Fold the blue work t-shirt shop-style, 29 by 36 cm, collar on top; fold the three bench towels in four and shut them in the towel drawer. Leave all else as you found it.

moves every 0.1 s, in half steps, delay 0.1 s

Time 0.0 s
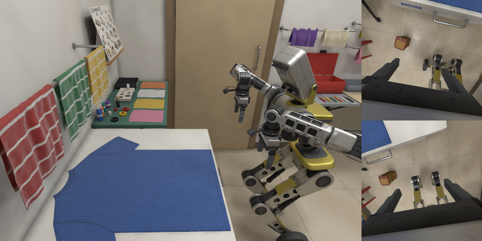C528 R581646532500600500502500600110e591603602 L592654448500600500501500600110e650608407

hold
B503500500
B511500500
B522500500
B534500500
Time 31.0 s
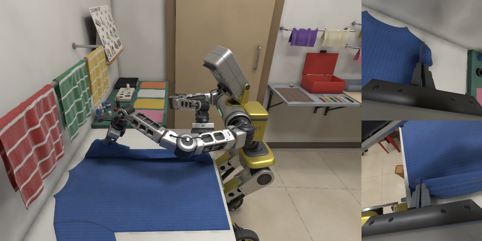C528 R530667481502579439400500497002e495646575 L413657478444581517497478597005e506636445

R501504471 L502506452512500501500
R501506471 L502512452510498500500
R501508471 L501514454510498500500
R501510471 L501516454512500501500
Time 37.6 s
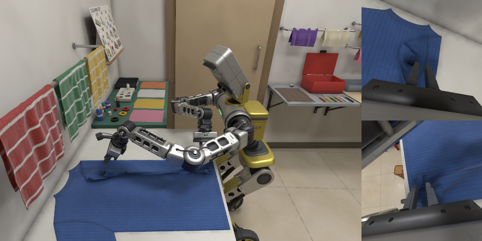C528 R532671467502582443400500496022e499645561 L418668460446583511497484599017e513642433

R507516505496500499500 L501520533488502496497e486500520
R507516505496500499500 L501522530488502496500
R508520503496500499500 L502526526488500496500
R504522501 L501530516490500498500
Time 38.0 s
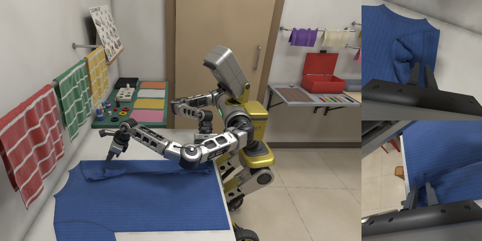C528 R533675469502580440400500496022e498648563 L418672466448586504497494600014e511643437

R504522498497500500500 L501534506492500497500
R502524497 L501536498
R503524495 L499536494
R503518492 L498526489
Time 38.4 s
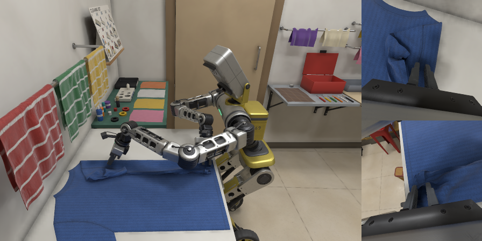C528 R534680468502579438400500496022e498651564 L418679468450587499497500600014e510645439

R503508492 L500514483
R504504491 L500506473
R504504488 L500502466
R504502488 L499500460
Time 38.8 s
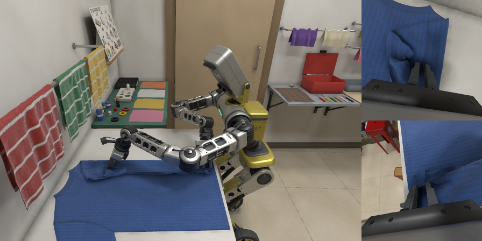C528 R535682467502579438400500496022e499652562 L418683464450587499497500600014e511647437

R505502489 L499500460
R504500491 L496500463
R503500492 L496500463
R503500492 L498500464
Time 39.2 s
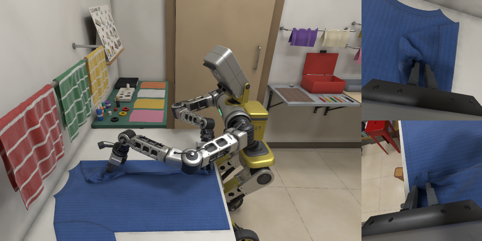C528 R536683464502579438400500496022e500652560 L418683456450587499497499600014e513647434

R504500491 L498500464
R506500492 L497500466
R505500493 L497500466
R503500492 L498500464
